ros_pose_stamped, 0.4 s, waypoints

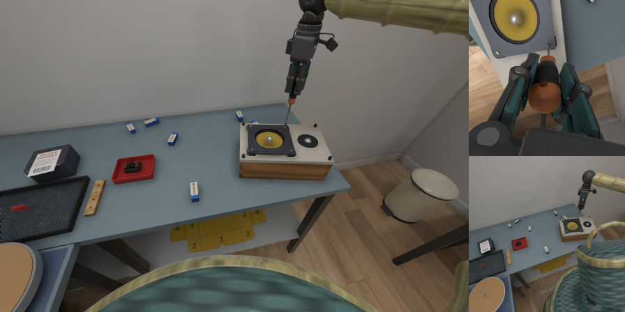R 737 -164 289, -1 0 -100, 90 -44 -1, 30. Base. Head 3 46. Camera 130 4 568, 69 4 -72, 6 -100 0
pose: {position: {x: 0.7370, y: -0.1637, z: 0.2887}, orientation: {x: -0.848, y: -0.531, z: 0.007, w: 0.003}}
gripper: {position: 0.0302}
base: {forward: 0.0000, left: 0.0000, turn_left: 0.000}
head: {pan: 0.058, tilt: 0.802}

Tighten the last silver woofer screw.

pose: {position: {x: 0.7377, y: -0.1620, z: 0.2843}, orientation: {x: -0.991, y: -0.134, z: 0.010, w: 0.005}}
gripper: {position: 0.0001}
base: {forward: 0.0000, left: 0.0000, turn_left: -0.001}
head: {pan: 0.047, tilt: 0.801}
